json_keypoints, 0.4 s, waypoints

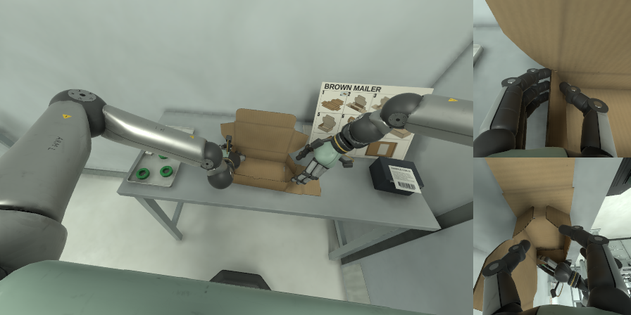R 520 -169 105, 4 49 -87, -100 7 -1, 85, tips 0 -46 145, 23 19 147, 0 57 147, -23 57 147. L 607 84 51, 85 -2 -53, -7 -99 -8, 12, tips 0 20 144, 23 -10 145, 0 -9 146, -23 -8 145. Base. Camera 130 7 619, 62 7 -78, 12 -99 0
{"right": {"points": [515.0, -226.9, 209.8, 572.7, -172.5, 105.5, 467.9, -164.9, 104.5], "thumb": [0.0, -46.0, 144.8], "index": [23.0, 19.4, 146.8], "middle": [0.0, 56.8, 147.0], "ring": [-23.0, 56.6, 146.9]}, "left": {"points": [505.4, 85.8, 114.6, 606.1, 67.7, 49.9, 608.3, 99.6, 52.3], "thumb": [0.0, 20.4, 143.6], "index": [23.0, -10.4, 145.3], "middle": [0.0, -9.4, 145.8], "ring": [-23.0, -8.4, 145.1]}, "base": [0.0, 0.0, 0.000]}

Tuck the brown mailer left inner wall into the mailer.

{"right": {"points": [514.5, -156.1, 229.8, 559.7, -129.5, 115.0, 481.8, -123.5, 112.3], "thumb": [0.0, -34.0, 144.9], "index": [23.0, 19.2, 146.8], "middle": [0.0, 39.3, 146.9], "ring": [-23.0, 39.2, 146.9]}, "left": {"points": [505.7, 86.1, 114.2, 606.8, 74.1, 50.0, 608.2, 94.0, 51.5], "thumb": [0.0, 4.0, 137.3], "index": [23.0, -1.5, 141.4], "middle": [0.0, 1.5, 140.8], "ring": [-23.0, 0.5, 141.1]}, "base": [0.0, -0.1, -0.001]}
